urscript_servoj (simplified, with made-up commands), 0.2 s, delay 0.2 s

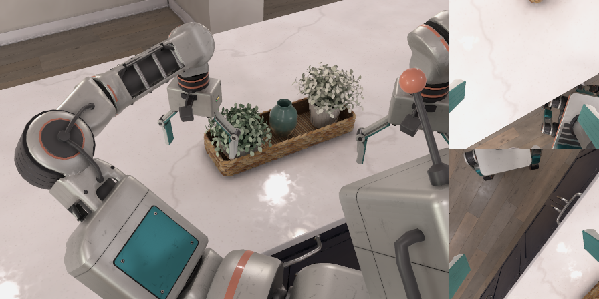R joints 138 -1 -96 76 -83 117 -143, 414 63 330, 0 0 -100, 0 100 0, 144. L joints -1 130 10 103 164 -105 50, 429 489 256, 0 0 -100, 0 -100 0, 144. Torso joints 278. Camera -266 152 943, 69 28 -67, 34 -94 -4
right: servoj([2.4082, -0.0102, -1.6818, 1.3231, -1.4537, 2.0484, -2.5032])
right: rq_move(0)
left: servoj([-0.0108, 2.2740, 0.1811, 1.7974, 2.8578, -1.8311, 0.8683])
left: rq_move(0)
set_torso([0.278])

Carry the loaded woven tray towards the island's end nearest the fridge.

right: servoj([2.3628, 0.0288, -1.6673, 1.3426, -1.4576, 1.9654, -2.3709])
right: rq_move(71)
left: servoj([-0.0673, 2.2794, 0.2342, 1.7732, 2.8506, -1.8065, 0.8291])
left: rq_move(71)
